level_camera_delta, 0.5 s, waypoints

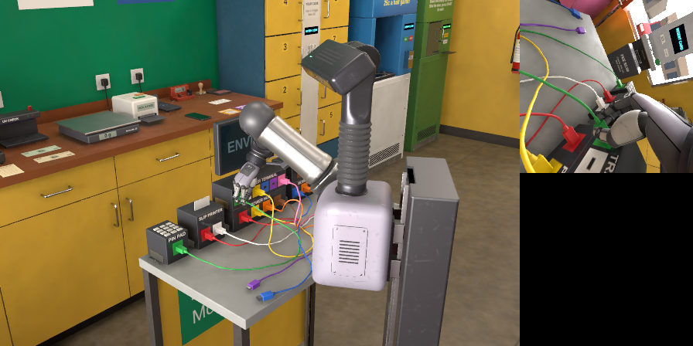R -55 650 1452, -12 97 22, -62 10 -78, 11, tips 12 27 104, 20 49 106, 5 52 105, -8 37 47. Base. Camera 1617, 0 36 93, 100 1 0

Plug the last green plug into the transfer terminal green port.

R501500499500500500509t500495500i500505500m500505500r500500500 B500500500
